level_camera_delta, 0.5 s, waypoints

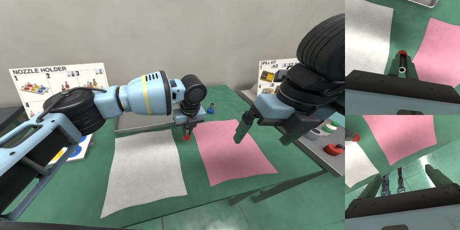R 229 246 175, 0 100 0, 100 0 -5, 110. L 61 390 312, 0 100 0, 98 0 22, 14. Base. Head 3 43. Camera 477, 0 68 73, 100 0 0

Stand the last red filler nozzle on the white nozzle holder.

R500500500500500500500 L400450490500502500486 B500500500
